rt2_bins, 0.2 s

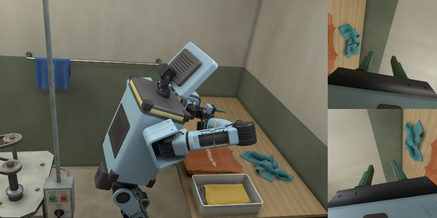R 494 -91 1123, 98 2 -18, -18 0 -98, 50. L 495 82 1122, 98 -3 -18, 18 -1 98, 50. Base. Camera -383 -1301 1981, 30 83 -47, 95 -29 11

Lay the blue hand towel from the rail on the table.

0 128 128 128 128 128 128 139 128 128 128 128 128 128 139 129 153 133
